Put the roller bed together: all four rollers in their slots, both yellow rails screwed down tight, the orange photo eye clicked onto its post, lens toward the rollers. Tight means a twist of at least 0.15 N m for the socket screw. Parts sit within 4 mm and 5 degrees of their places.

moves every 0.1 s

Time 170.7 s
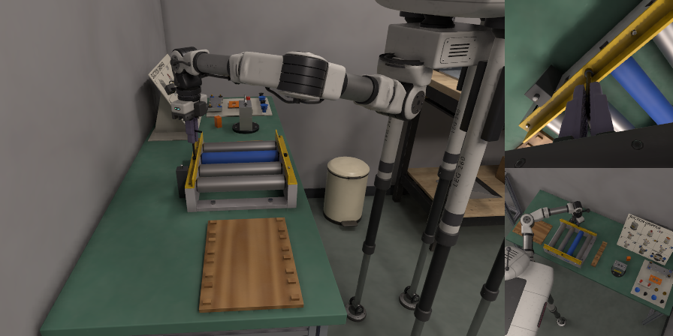C528 R458608487500600500546500589006e528546430

R499501500500536499500
R500501500500547500500
R500501500500549500500
R500501500500549500500
R500501500500549500500
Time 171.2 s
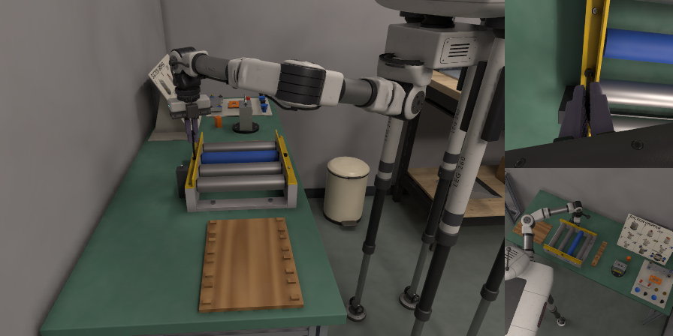C528 R458608487501600500596499529006e527550429

R500501500500549500500
R500501500500549500500
R500501500500546500500
R500501500500542500500
R500501500500537500500
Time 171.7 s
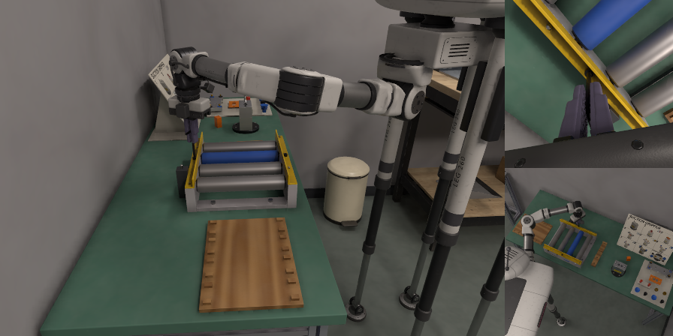C528 R458608487500600500589500454006e527553429

R500501500500531500500
R500501500499519500500
hold
hold
R500501500500502499540
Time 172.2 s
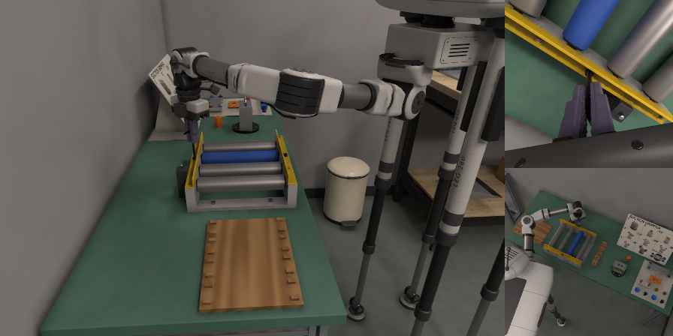C528 R458608487499600500577501437006e527554428

R500501500500502499540
R500501500500501499540
R500501500499501499540
R500500500499501499540
R500499500500501500540
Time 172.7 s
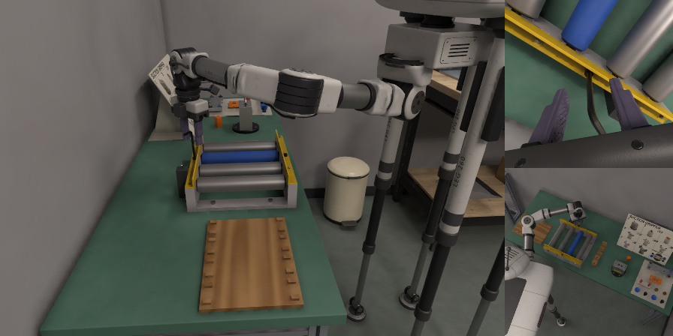C528 R458608487500600500576499436053e526554429

R500499500500500500540
R500500500500500500529
hold
hold
R500500500501499499500
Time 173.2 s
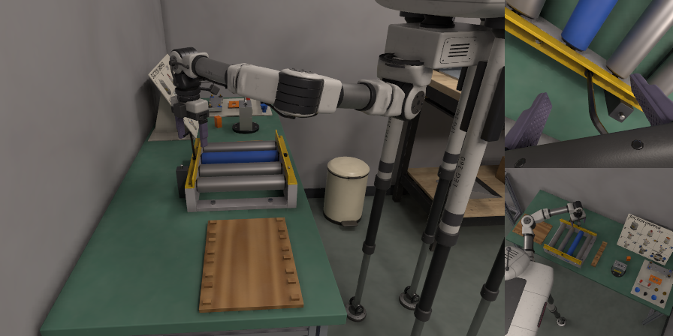C528 R458608487500600500576500435090e526554429

R500500500502495498500
R500501500505490496500
R501501501510481493500
R501501500516473490500
R500501501520468490500
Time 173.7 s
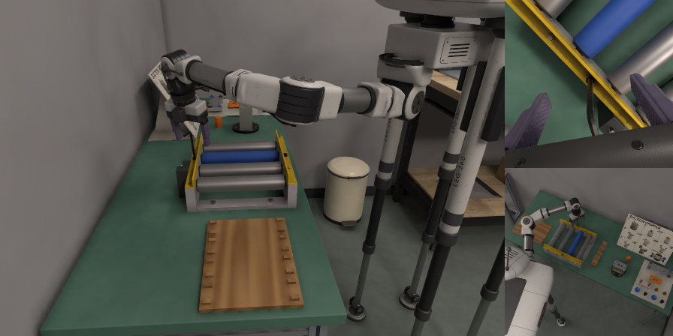C528 R458608487509598518592499461090e527558427

R500502501522466491500
R500502502523465494500
R499502501523465496500
R498501501524465500500
R498500501524465502500
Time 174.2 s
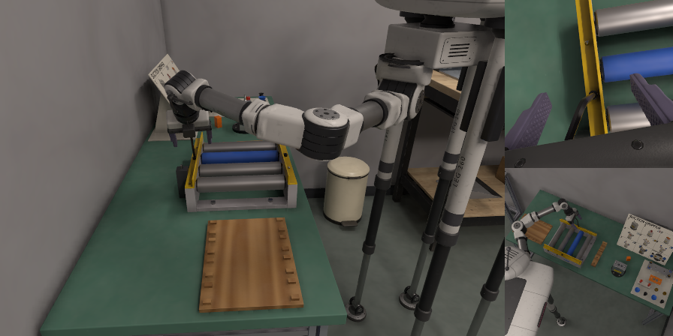C528 R458609488492583556598497520090e538571412

R498500500524465506500
R498501499522466508500
R498501499521466511500
R497500499519466513500
R499500500516470513500
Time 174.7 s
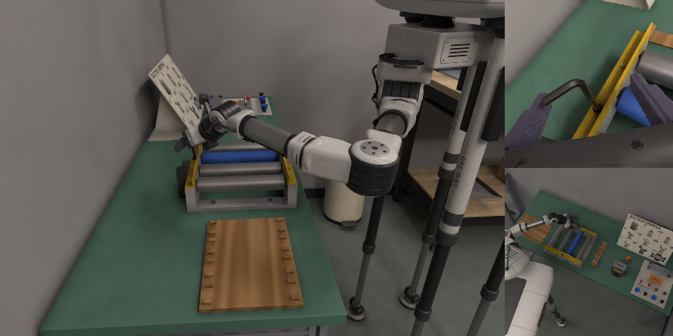C528 R456609488443555561571495571090e559582398

R501500501513476513500e524532494
R500500501511480512500
R498499499508483510500e514575515
R498498498505486507500
R499499498503492504500
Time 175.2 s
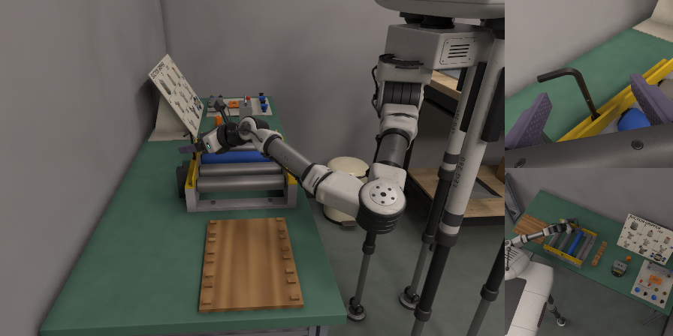C528 R456609488419535546547494588090e568607400

hold
hold
hold
hold
R500501501499499500460
R500501502496497501460
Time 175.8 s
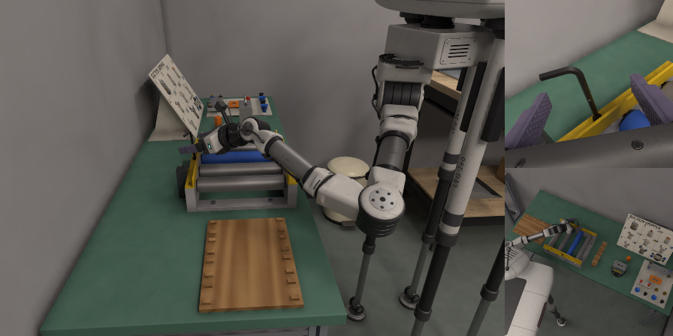C528 R456609488418535545546494589090e569610401

R500502503494495501460
R500501502495496501500
hold
R500500500500500500460
R500500500500500500460
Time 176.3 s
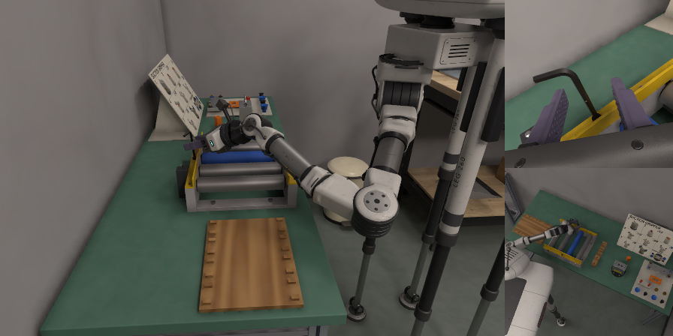C528 R456610488416536539542499591050e567612403

R500500500500500500460
R500500500500500500460
R500500500500500500460
R500500500500500500472
hold
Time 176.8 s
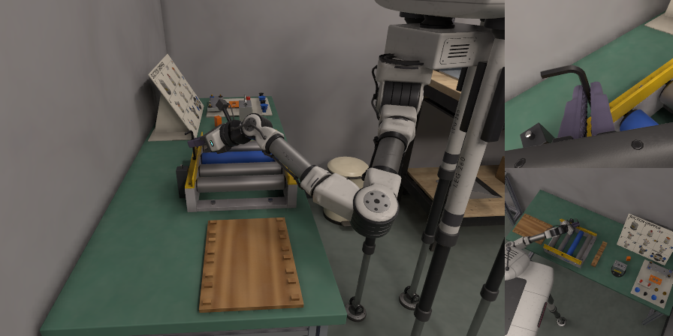C528 R456610488415536539542500591006e567612403

hold
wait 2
R500497500
R500494500
R500489501
R500487501
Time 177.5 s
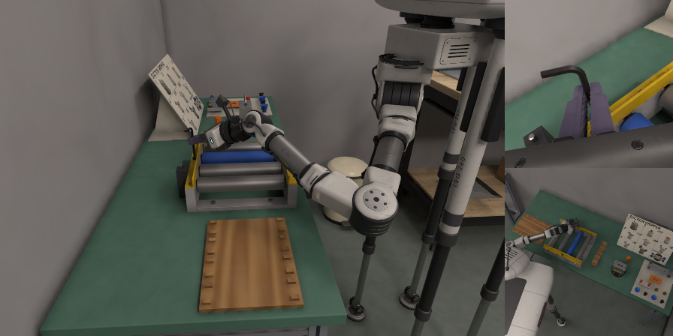C528 R456607488415536539542500591006e566611403

R499488501499500497500e491482496
R497491501497500494500e486473495
R494489502494500488500
R493487505492500483500
R495489515491498480500
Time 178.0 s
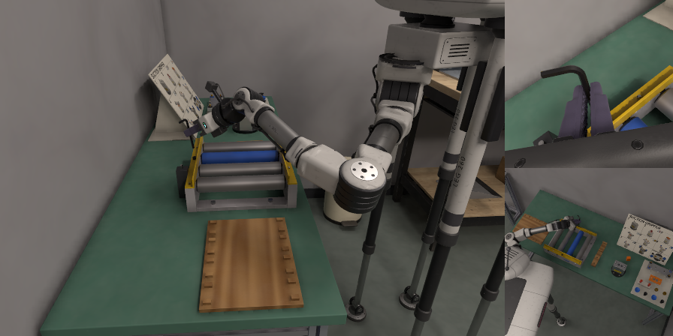C528 R454601490424554535542499591006e556595402

R498495526490495479500
R501502536490493478500
R503506540491491477500
R505509542492491477500
R506510542492491477500
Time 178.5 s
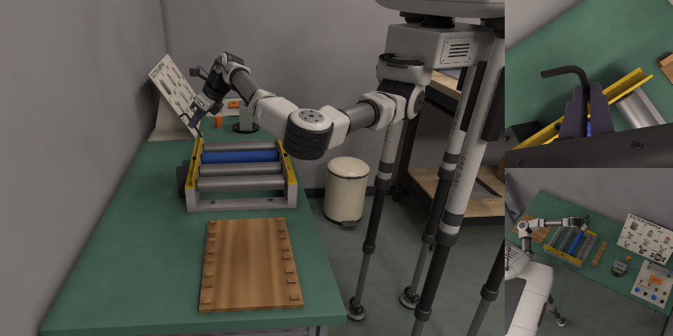C528 R455603508448584517530499596006e531574419

R506510542493491477500
R507511542494491477500
R507511541494491477500
R508512540495491477500
R509512539496491476500
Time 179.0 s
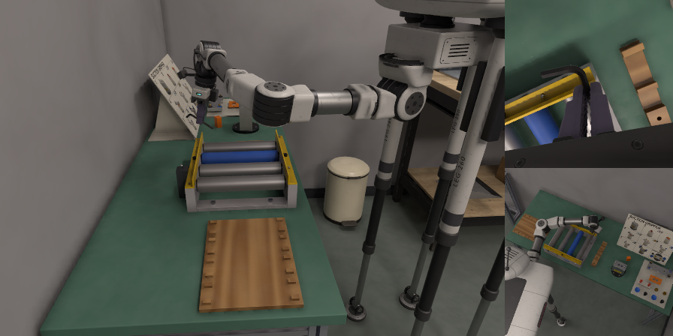C528 R458609529485599502514500599006e515567449

R510512539497491476500
R511512539498491477500
R512513539499491477500
R513514537500491477500e498502559
R512517535500492478500e503505557
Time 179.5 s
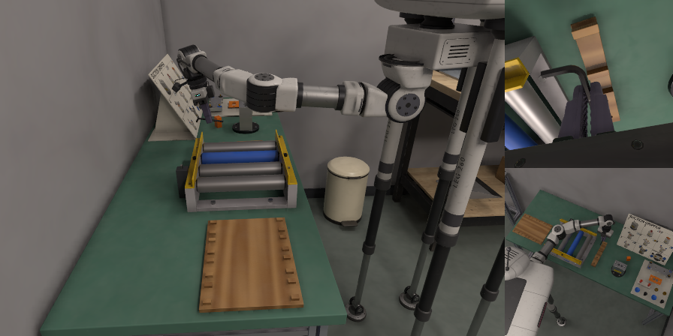C528 R464615548526597500498500600006e510568480

R507525523500495486500
R504535511500498494500
R500541501500499499500
R500537500
R499527500
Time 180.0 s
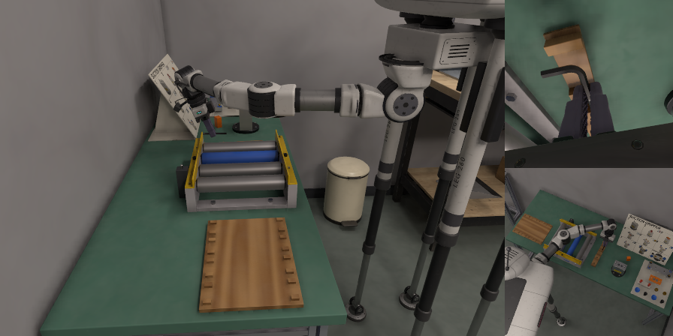C528 R466632552535594502495500600006e511576490

R500518500
R500508500
hold
hold
R499503500
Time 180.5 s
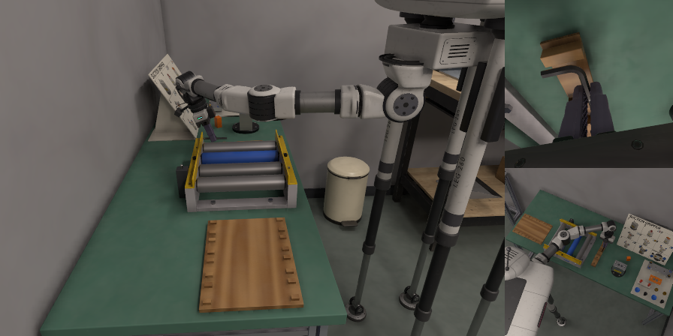C528 R466635552535594502495500600006e511579490

R499507500
R499510500
R499509500
hold
R500502500
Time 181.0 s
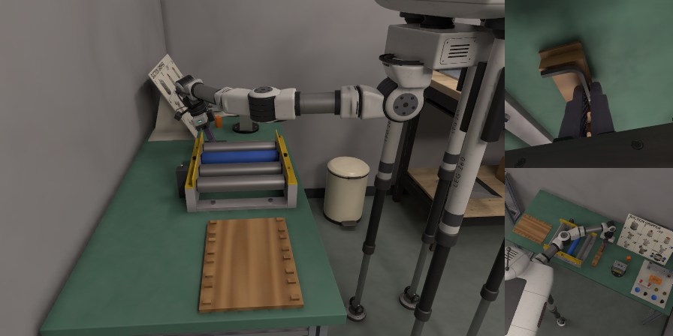C528 R465639552535594502495500600006e511580491

hold
hold
R500502500500500500530
hold
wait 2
R500501500
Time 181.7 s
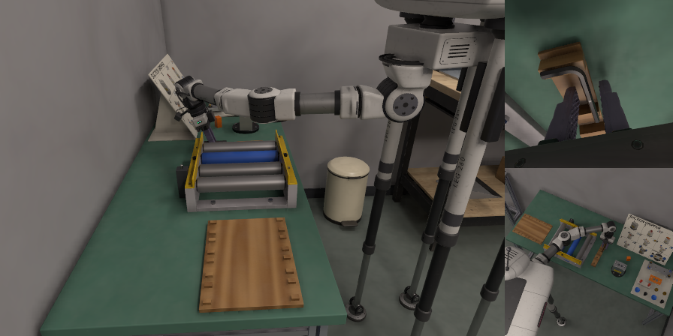C528 R465639552535594502495500600031e511581491

hold
hold
hold
R500497500
R500491500
R500479500
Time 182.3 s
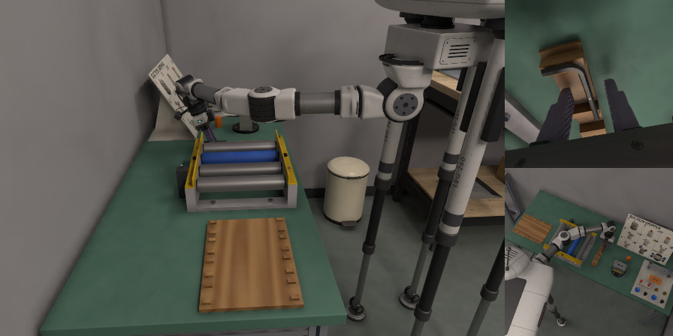C528 R465638552535594502495500600036e511580490

R500467500
R500461505500503502500
R500466515500509505500
R500476529500518508500
R499488543501526513500
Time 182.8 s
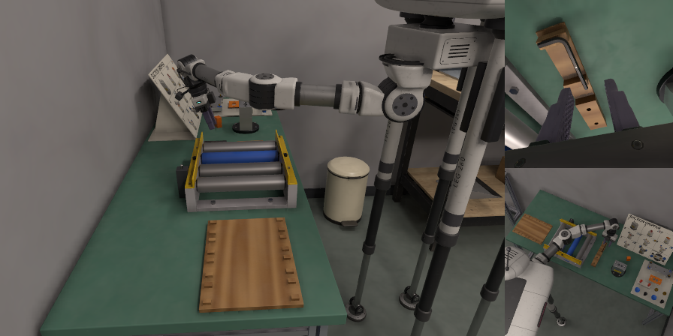C528 R465622558529596498507500600036e512571495

R499496553503531515500
R499498557505533516500
R499498558508533516500
R499497559510533515500
R499498558511532514500
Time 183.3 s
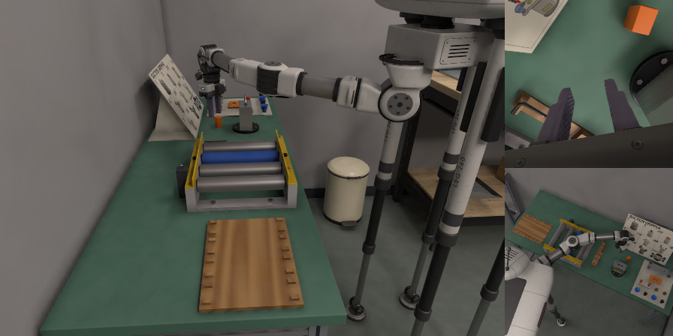C528 R464620585502600500559499581036e518567514

R500498557511531512500
R500498547510526509500
R500499534508518506500
R499500519505510503500
hold
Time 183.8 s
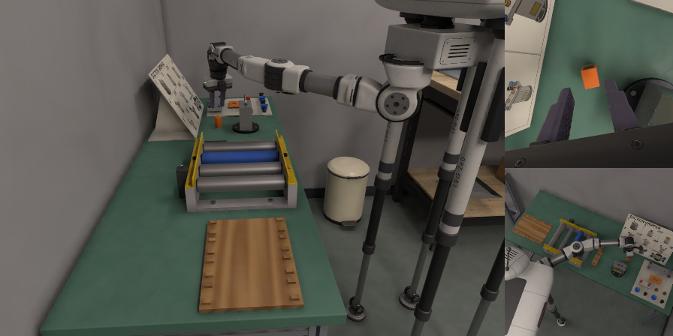C528 R464620606491598515585500553036e524567525

R500500502501501501500
hold
hold
R499509500
R499519501
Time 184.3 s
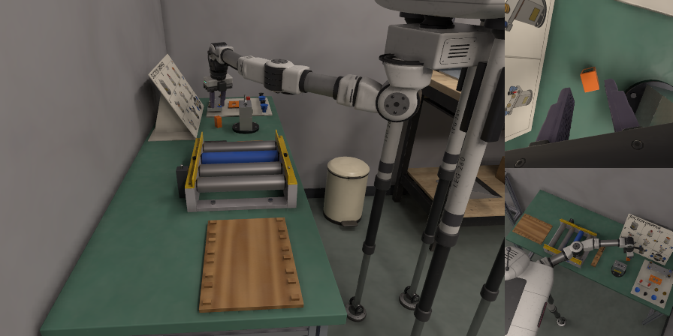C528 R464620606490598516585500552036e523568524

R499529500
R499532501
R499530500500499500500
R499524501
R499516500
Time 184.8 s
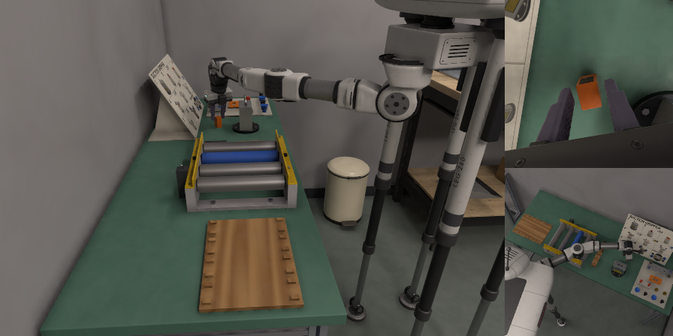C528 R464635606490598516585500553036e523575525

R500510500
R500505500
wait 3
R500500500500500500464
hold
hold
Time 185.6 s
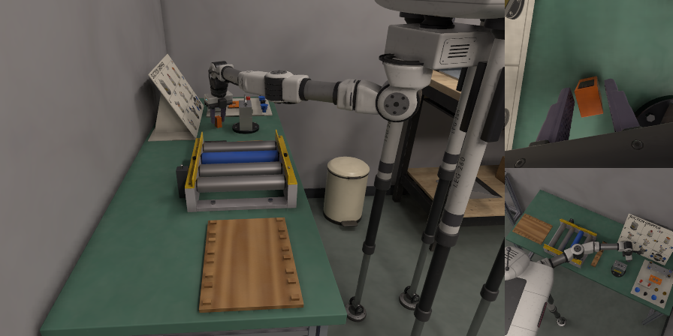C528 R464637606490598516585500553036e524576525

hold
hold
hold
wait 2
R500496500
R500490500
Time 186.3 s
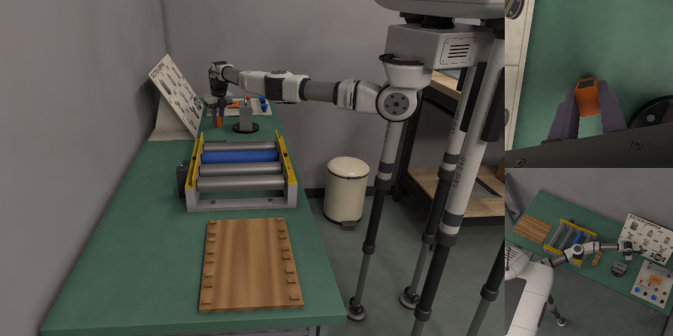C528 R464637606490598516585500553021e524576525

R500477500
R501464500
R501452499
R500447499
R500447498500501499500
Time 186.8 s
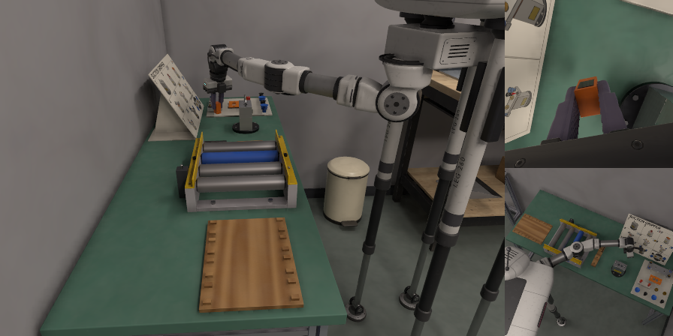C528 R464619606490598516585500553021e524567525

R500451495500503499500
R498462482500507500500
R496477466500514500500
R493490451500520500500
R493497444500524500500
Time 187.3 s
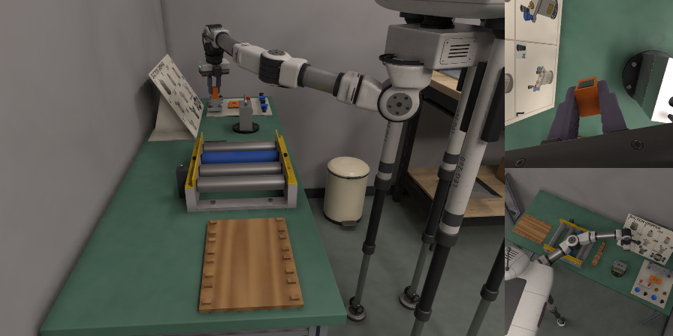C528 R462602595493598518593500537021e518559512

R494500442500525500500
R494502442499525500500
R493502441499525499500
R493501441499526499500
R493501441500526499500e496509454
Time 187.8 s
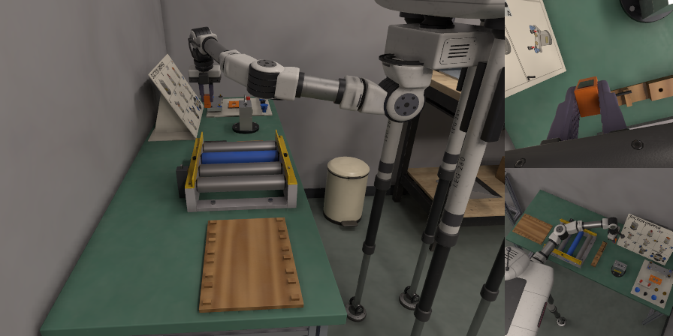C528 R459602566501598519600500495021e511561483

R494501441500525500500e498509456
R493501441499525500500
R493501441499525500500
R493500441499525499500
R493500441500525499500
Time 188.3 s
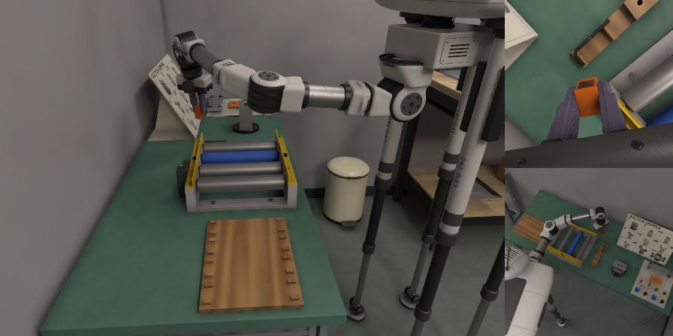C528 R456602536509598517588500453021e512564463

R493500441500525500500
R493500441499525500500
R493500441499525500500e509492472
R493500441499525500500e510487474
R493500441500525500500e511484475
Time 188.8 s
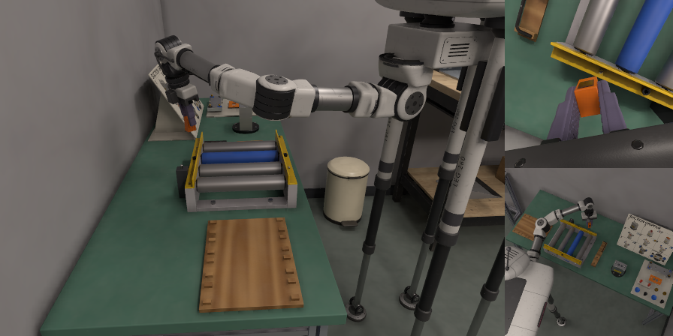C528 R453602507515598512560500420021e516562448

R493501441500525500500e509487479
R492500441499525500500e509485482
R492500441499525500500e508488485
R493500443499524500500
R493503446500523500500
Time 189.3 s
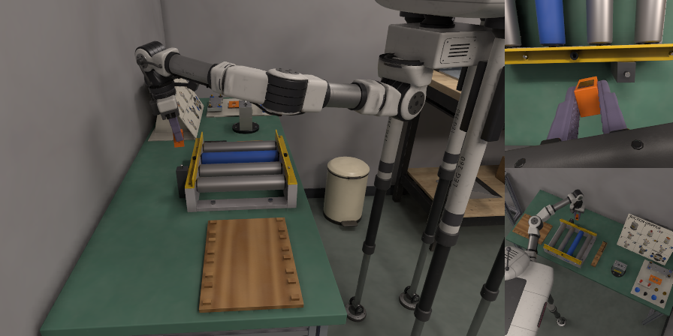C528 R450602478519598504521500402021e520556439

R495508459499517500500
R498512478499509500500
R500512494
R501509500500501500500
R501506500
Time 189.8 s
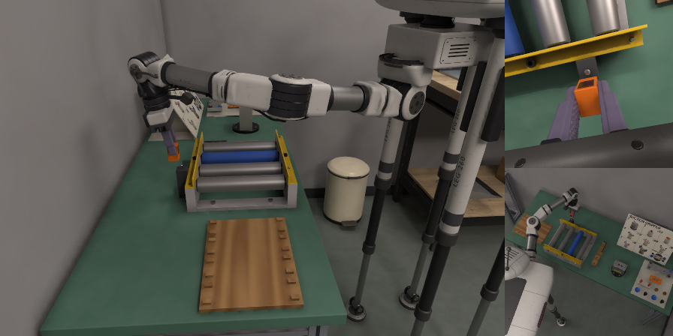C528 R449607467520598501505500400021e522558435

hold
hold
hold
R502501501
R506503501
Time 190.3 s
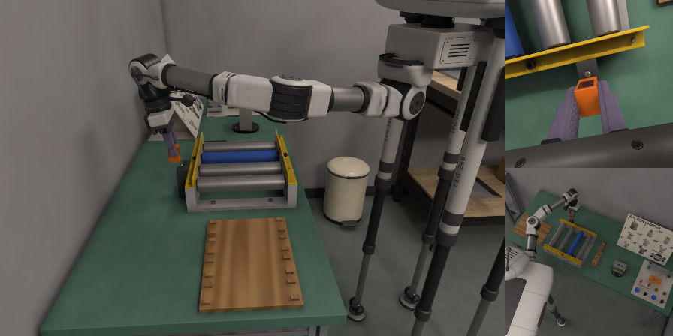C528 R450608467520598501505500400021e522559435

R509506501500500499500
R511507501
R508508501
R503508500
R500509500
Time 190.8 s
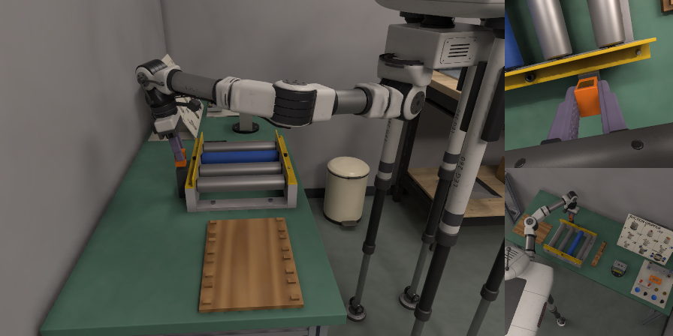C528 R453612467521598501505500400021e524561431

R500509500
R500509500
R500508500
hold
R499506501
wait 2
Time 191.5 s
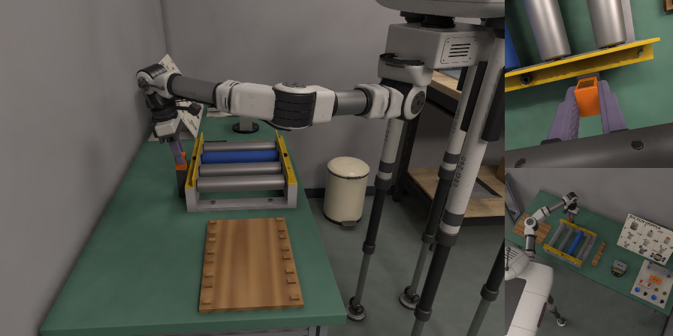C528 R453614467521598501505500400021e524562431

R499502500
R499499500
R500498501
hold
hold
R499498501500499500529
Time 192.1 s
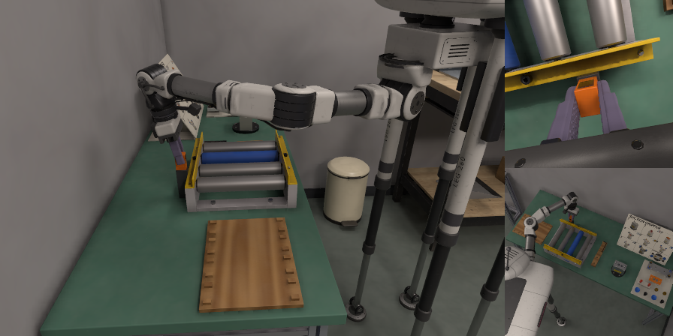C528 R453614467521598501505500400021e524562431

hold
R500498500
hold
hold
hold
